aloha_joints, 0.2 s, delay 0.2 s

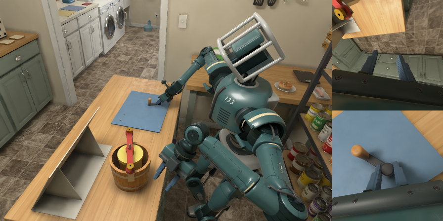R joints 86 102 -125 128 -159 59 102, 311 -500 881, 43 -42 -80, -71 -70 -1, 27. L joints 95 73 -74 124 -103 94 -89, 442 324 1138, 47 12 -87, -61 76 -23, 44. Torso joints 439. Base. Camera 553 764 1772, -18 -78 -60, -98 18 6
[1.667, 1.269, -1.293, 2.171, -1.799, 1.641, -1.554, 0.40, 1.498, 1.784, -2.186, 2.240, -2.783, 1.033, 1.773, 0.24, 0.439, 0.000, 0.000, 0.000]

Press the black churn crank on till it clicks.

[1.667, 1.268, -1.293, 2.170, -1.799, 1.642, -1.554, 0.40, 1.533, 1.823, -1.965, 2.372, -2.561, 1.153, 1.535, 0.01, 0.439, 0.000, 0.000, 0.000]
